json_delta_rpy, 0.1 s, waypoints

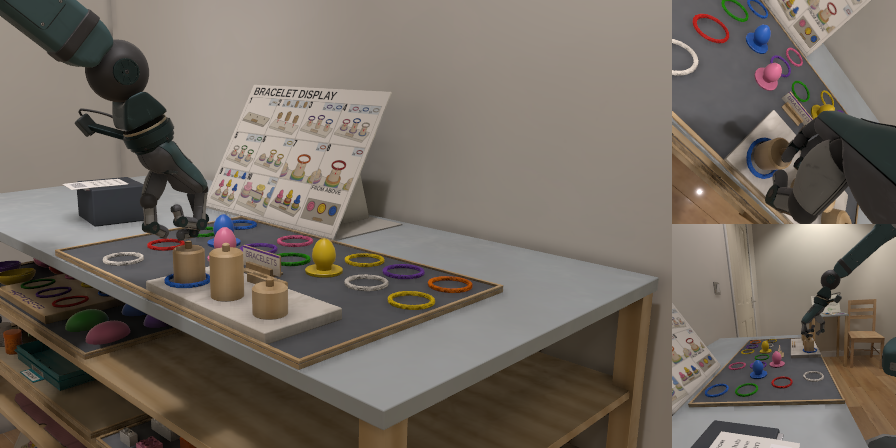R 398 191 885, -11 -23 -97, 74 63 -24, 5, tips 17 32 106, 18 62 108, 6 43 74. Base. Camera 551 -781 1135, 7 97 -23, 100 -7 0

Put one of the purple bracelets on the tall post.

{"arm": {"position": {"x": 12.1, "y": 29.2, "z": 20.0}, "rotation": {"roll": 0.1, "pitch": -2.5, "yaw": 5.0}, "thumb": {"thumb_x": 0.1, "thumb_y": 0.0, "thumb_z": 0.0}, "index": {"index_x": 0.0, "index_y": -1.1, "index_z": 0.0}, "middle": {"middle_x": 0.0, "middle_y": -0.2, "middle_z": -0.2}}, "base": {"forward": 0.2, "left": 0.0, "turn_left": 0.0}}
